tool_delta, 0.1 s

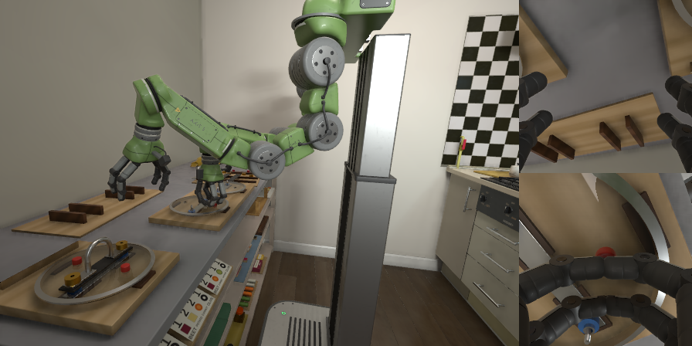R -162 302 819, -1 100 0, 75 1 -66, 0, tips 19 -6 126, 18 5 126, -18 5 130, -18 -5 130. L -317 192 643, -29 94 20, -57 0 -82, 96, tips 18 56 146, 18 -56 146, -18 -55 147, -18 56 147. Base. Camera 344, 1 22 98, 100 -3 0

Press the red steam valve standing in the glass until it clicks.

R505502526499501500500t500517490i500473482m500473476r500527476 L499501501500500500501t500500500i500500500m500500500r500500500 B500500500
